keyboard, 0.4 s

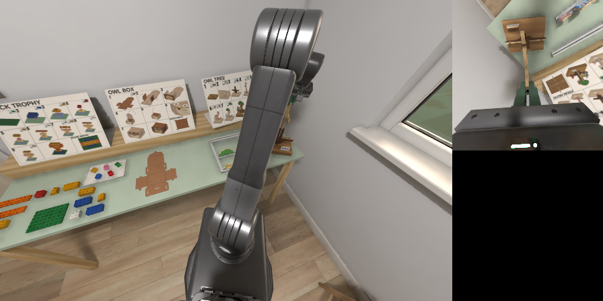R 325 392 696, 8 91 41, -98 0 20, 5. Base. Camera 711, 0 73 68, 100 0 0

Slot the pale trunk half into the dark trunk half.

> f32 x5
